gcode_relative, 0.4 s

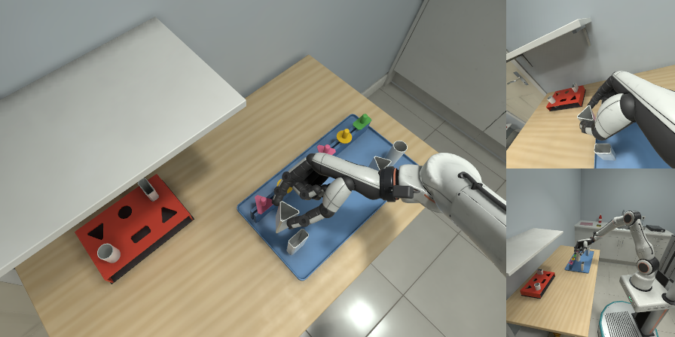R 542 -345 203, 37 73 -58, 89 -45 -1, 20, tips 21 36 177, 21 92 178, 9 62 97, -14 58 87, -31 57 79. Base. Camera 464 -120 839, 26 -37 -89, -84 -55 -2

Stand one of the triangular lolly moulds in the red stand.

G91 G1 X70.8 Y65.0 Z-11.8 A4.4 B-2.3 C-11.2 S5.1
